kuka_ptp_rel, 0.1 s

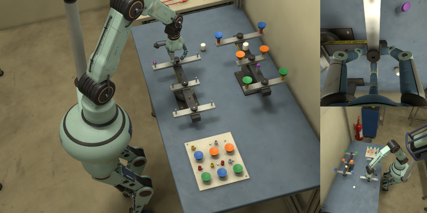R joints -33 24 111 -6 39 -21, 375 249 120, 0 0 -100, 52 86 0, 40, tips 0 -28 146, 24 14 147, -24 14 146. Torso joints 287. Base. Camera 95 -1209 1597, 7 62 -78, 97 -23 -9

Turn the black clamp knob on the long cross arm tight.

PTP_REL {A1 0.09, A2 -0.03, A3 0.02, A4 0.14, A5 0.00, A6 -11.77}
